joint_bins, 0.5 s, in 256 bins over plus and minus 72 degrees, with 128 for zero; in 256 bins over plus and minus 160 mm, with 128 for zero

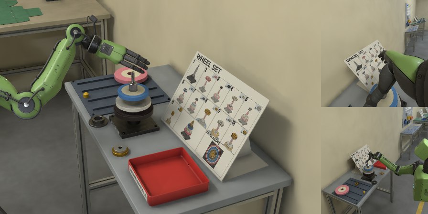R joints 37 42 101 -88 95, 620 -498 261, 76 -7 -64, -1 -100 10, 96, tips 14 -35 108, 21 129 108, 4 127 110, -13 121 110. Torso joints 628. Base. Camera -338 -1612 930, 61 62 -50, 72 -69 2

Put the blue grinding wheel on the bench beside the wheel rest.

123 128 128 132 131 255 128 133 133 128 125 130 128 126 129 128 124 133 128 128 128 128
